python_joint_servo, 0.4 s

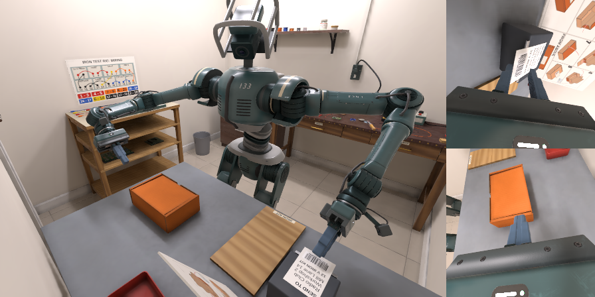R joints 69 49 -67 79 -58 74 -72, 524 -173 158, -4 77 -64, 100 5 0, 0. L joints 75 114 -108 117 -74 7 -113, 363 493 90, 78 -12 -61, 61 0 79, 32. Torso joints 427. Base. Camera 788 576 551, -65 -62 -44, -69 73 0
right.servo_j([1.196, 0.854, -1.177, 1.377, -1.006, 1.290, -1.252])
right.gripper.move(0.000)
left.servo_j([1.310, 1.990, -1.886, 2.042, -1.287, 0.130, -1.974])
left.gripper.move(0.032)
torso.move(0.427)
base.move(0.000, 0.000, 0.000)

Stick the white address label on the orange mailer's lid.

right.servo_j([1.197, 0.850, -1.178, 1.370, -1.007, 1.291, -1.253])
left.servo_j([1.311, 1.985, -1.885, 2.038, -1.286, 0.130, -1.973])
left.gripper.move(0.001)
base.move(0.000, 0.000, 0.001)
